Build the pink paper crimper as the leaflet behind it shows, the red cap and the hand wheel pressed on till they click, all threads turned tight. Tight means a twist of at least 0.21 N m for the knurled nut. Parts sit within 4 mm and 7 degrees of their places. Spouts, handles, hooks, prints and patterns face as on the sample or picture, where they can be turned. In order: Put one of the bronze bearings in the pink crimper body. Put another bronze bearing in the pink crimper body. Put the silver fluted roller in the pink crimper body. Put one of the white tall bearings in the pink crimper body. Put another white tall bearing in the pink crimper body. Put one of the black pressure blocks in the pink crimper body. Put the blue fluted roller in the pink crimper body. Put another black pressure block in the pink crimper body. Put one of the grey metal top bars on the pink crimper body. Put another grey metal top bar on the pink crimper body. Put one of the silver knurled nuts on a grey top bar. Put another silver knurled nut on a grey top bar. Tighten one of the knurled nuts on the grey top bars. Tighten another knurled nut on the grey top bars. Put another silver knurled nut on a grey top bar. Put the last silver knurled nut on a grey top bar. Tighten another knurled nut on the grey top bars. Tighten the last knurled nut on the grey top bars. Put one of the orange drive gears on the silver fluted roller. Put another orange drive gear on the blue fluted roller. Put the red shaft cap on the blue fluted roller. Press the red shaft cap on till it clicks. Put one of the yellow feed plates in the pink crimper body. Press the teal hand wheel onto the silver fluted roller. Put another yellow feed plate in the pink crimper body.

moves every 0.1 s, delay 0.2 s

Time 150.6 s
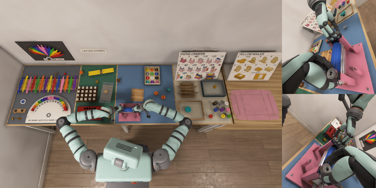C568 R492820338500600500400500510023t513521605i520556606m506557606e580780304 L454820339500600500426500433022t512478605i520444606m506444606e366767303

R499498499500502500500t504534483m499483492 L500499499500501500500t504475490i498511496m500509496
R499498500500503500500t504535483i497483494m499481492 L500498499500503500500t505474488i498513495m500510495
R499498500500511500500t504535482 L500498499500511500500t506471486i497515494m500512495
R499498500500521500500i497484494 L500498499500521500500t506469485i497517494m499513494
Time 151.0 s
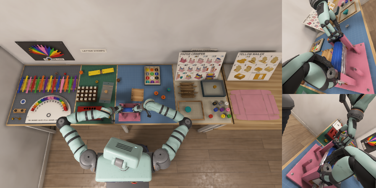C568 R492820338499600500400499509018t513524604i521553604m505556604e580780304 L454821339500600500427500432018t511476604i520444605m505445604e366767303

R500498500500527500500 L501498499499526500500t505468484i497519493m499515494
R500498501501528500500 L501498499499527500500t504467484i498522493m499516494
R500498501501528500500t510534483i497486494e499499501 L501498498500528500500i499523492
R500498501500529500500t512532484i497487495m500482492 L501498498500528500500
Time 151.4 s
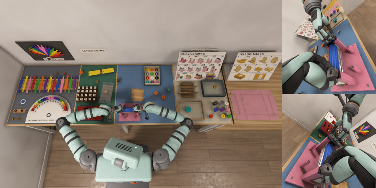C568 R492820338500600499406500535017t508524604i521552604m504556605e582778303 L454821339499600500411500454017t515475603i519443605m504447603e366767302

R500498502500529500500t514531486i496489496m500483492 L501498497500528500500t498468483m502512494
R501498502501528500500t516529487 L501498498500527500500
R502497502501520500500t518527489i496492497m501484493 L502498497499519500500t495472486i492520492
Rt518526490i497489496m501487495 Lt492473487m501510496
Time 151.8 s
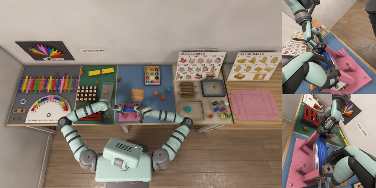C568 R492821338500600499428500569015t502525603i522550604m503556605e581777304 L454821339500600501400500494013t520472603i525444605m503449604e368771304

R499497497t517525490i497486495m501491496 L500498495500503500500t489474488i493520492m501506497
Rt517524490i497486495m501492496 L500498495t488476489i495519493m501505498
Ri497487495 Lt487477489
R500498498500500500500t517524490i497486495m500491496 L500498498500500500500t487477490
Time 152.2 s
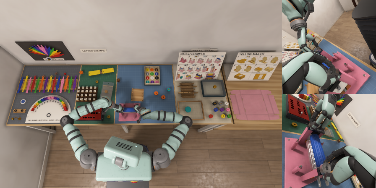C568 R492821339500600500441500580016t505525603i521554605m504553604e580776305 L454821340500600500400500510014t522473603i523443606m504450603e370772306

hold
hold
Rt518524490i496485494 Lt488476489i495519493
R500498499500500500500 L500498498500500500500
